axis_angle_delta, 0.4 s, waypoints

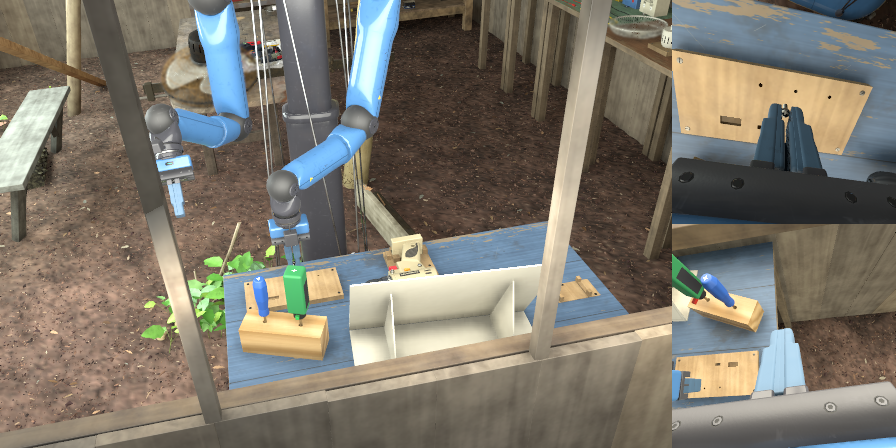R 483 -303 1114, 68 15 -72, 21 -98 0, 0. L 424 -66 903, -1 1 -100, -14 99 1, 8. Base. Camera 1677 48 1854, -83 0 -56, 5 100 -7

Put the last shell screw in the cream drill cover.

right position: 0.0 0.1 0.0; rotation: -0.93 0.15 -0.33 0.1
left position: -2.4 14.4 4.0; rotation: 0.08 0.20 -0.98 3.7; gripper: 0.0
base: 0.0 0.0 0.0
